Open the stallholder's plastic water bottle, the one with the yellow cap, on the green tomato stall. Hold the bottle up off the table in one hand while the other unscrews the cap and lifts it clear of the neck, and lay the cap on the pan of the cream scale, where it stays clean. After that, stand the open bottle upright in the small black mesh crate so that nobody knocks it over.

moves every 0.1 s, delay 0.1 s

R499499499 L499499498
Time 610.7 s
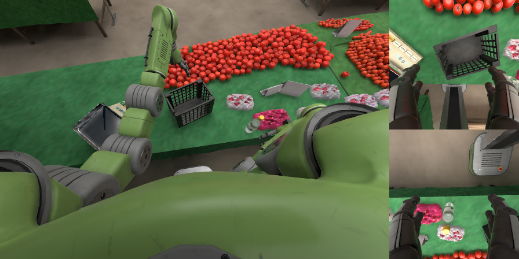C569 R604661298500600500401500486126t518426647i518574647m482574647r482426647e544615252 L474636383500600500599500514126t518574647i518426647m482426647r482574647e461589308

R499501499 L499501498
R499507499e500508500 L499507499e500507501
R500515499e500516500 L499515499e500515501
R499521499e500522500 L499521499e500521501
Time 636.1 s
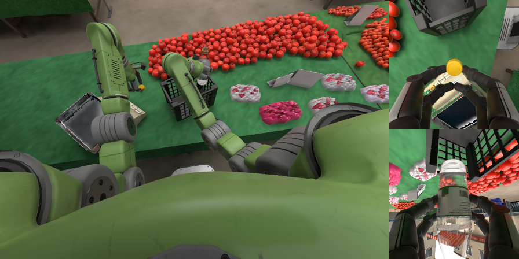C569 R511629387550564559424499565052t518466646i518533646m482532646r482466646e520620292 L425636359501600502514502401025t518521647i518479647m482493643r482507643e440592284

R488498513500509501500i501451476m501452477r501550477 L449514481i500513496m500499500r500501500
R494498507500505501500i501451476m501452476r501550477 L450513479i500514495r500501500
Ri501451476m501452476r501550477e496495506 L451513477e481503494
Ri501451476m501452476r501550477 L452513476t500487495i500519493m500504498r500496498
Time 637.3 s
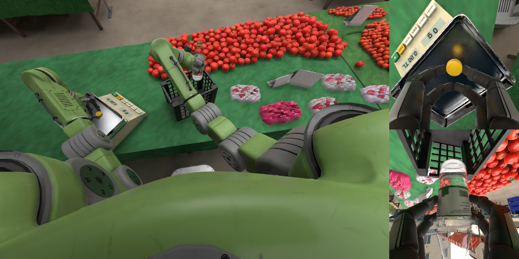C569 R506628394557565549435499576052t518466646i518533646m482532646r482466646e512611302 L365656331501600500514500401025t518520646i518479647m482494642r482507642e417600274

Ri501451476m501452476r501550477 L494531494t500484494i500523491m500507497r500493497
Ri501451476m501452476r501550477 L499528497t500482493i500525489m500509495r500490495
Ri501451476m501452476r501550477 L501519499t500481492i500528488m500511494r500489494
Ri501451476m501452477r501550477 L501510499t500480491i500529487m500513493r500487493
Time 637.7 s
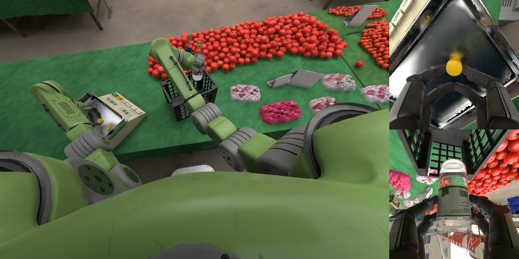C569 R506628394557565549435499576052t518466646i518533646m482532646r482466646e512611302 L361668328501600499514499401025t518520647i518479647m482494642r482506642e415605273

Ri501451476m501452477r501550477 Lt500486495i500521492m500505498r500495498
Ri501451476m501452476r501550477 Lt500491497i500514496m500498501r500502501
Ri501451476m501452476r501550477
Ri501451476m501452476r501550477
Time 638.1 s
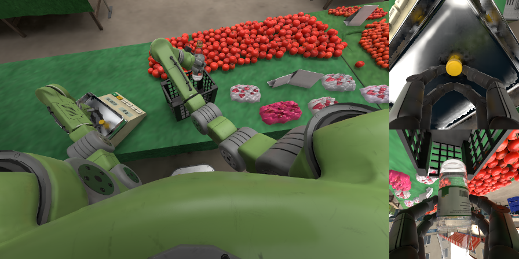C569 R506628394557565549435499576052t518466646i518533646m482532646r482466646e512611302 L361671328500600499514499401025t518520646i518479647m482494642r482507642e415607273

Ri501451476m501452477r501550477 Li500515495
Ri501451476m501452477r501550477
R502498498i501451476m501452476r501550477 L503498499
Ri501451476m501452476r501550477
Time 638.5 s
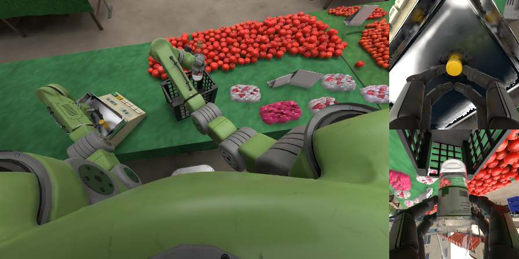C569 R506628394557565549435499576052t518466646i518533646m482532646r482466646e512611302 L361671328500600499514499401025t518520647i518479647m482493643r482508642e415607273

R502498498i501451476m501452476r501550477
Ri501451476m501452477r501550477 L502499499
Ri501451476m501452477r501550477
Ri501451476m501452476r501550477
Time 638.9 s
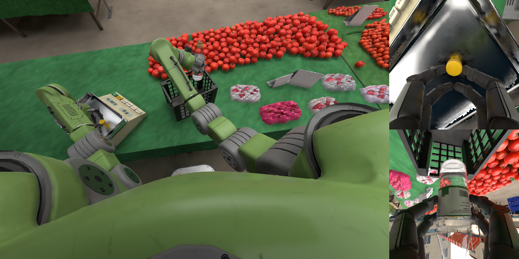C569 R506628394557565549435499576052t518466646i518533646m482532646r482466646e512611302 L361671328500600499514499401025t518520647i518479647m482493643r482508642e416607273

Ri501451476m501452476r501550477 L501501500
Ri501451476m501452476r501550477 L501504500501500500500
Ri501451476m501452477r501550477 L501505500
Ri501451476m501452477r501550477 L500505499501499500500t500492498i500513496
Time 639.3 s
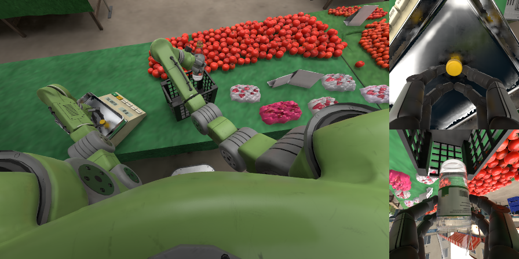C569 R506628394557565549435499576052t518466646i518533646m482532646r482466646e512611302 L361672328500600500514500401025t518520647i518479647m482493643r482508642e416607273

Ri501451476m501452476r501550477 L501503499t500497499i500506499
Ri501451476m501452476r501550477 L501501499t500500499i500499500
Ri501451476m501452476r501550477 Lt500501500m500499500r500501500
Ri501451476m501452477r501550477 Lt500501500i500497500m500497500r500503500
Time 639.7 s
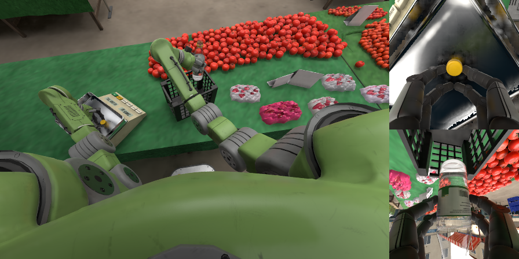C569 R506628394557565549435499576052t518466646i518533646m482532646r482466646e512611302 L361673329500600501515501401027t518522647i518479647m482493643r482508642e415608273

Ri501451476m501452477r501550477 Lt500502500i500497500
Ri501451476m501452476r501550477 Lt500504500i500495500m500494501r500506501
Lt500511500i500489500m500483503r500516503
Lt500512500i500488500m500482503r500517503
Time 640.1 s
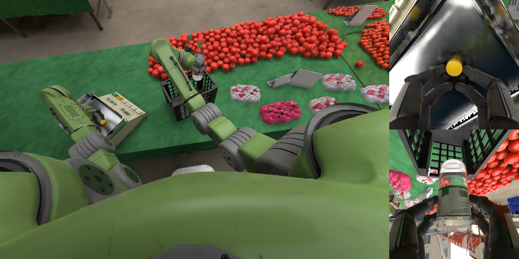C569 R506628394557565549435499576052t518466646i518533646m482532646r482466646e512611302 L361673329500600501515500401030t518523646i518477646m482489643r482511643e415608273

Lt500512500i500488500m500485503r500515503
Lt500508500i500491500m500492501
Lt500504500i500496500m500495501r500505501
Lt500498500i500503500m500501500r500500501
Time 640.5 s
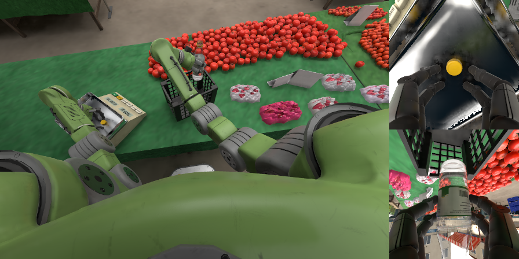C569 R506628394557565549435499576052t518466646i518533646m482532646r482466646e512611302 L361673329500600501515501401055t518536646i518465646m482473646r482527646e415608273

Lt500486498i500519497m500515496r500487497
Lt500474493i500536489m500531488r500470488
Lt500469489i500542482m500538481r500461481
Lt500506502i500490503m500485504r500514503
